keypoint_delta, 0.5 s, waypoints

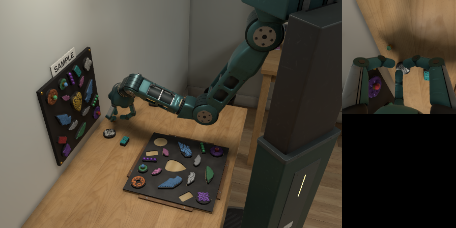R -220 855 1092, -27 96 8, 44 20 -88, 21, tips 0 -19 137, 16 9 137, -16 9 136. Base. Camera 906, 0 61 79, 100 0 0

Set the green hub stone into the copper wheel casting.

R484520538495498498490498506t500500499i500500500m500500500 B501500500
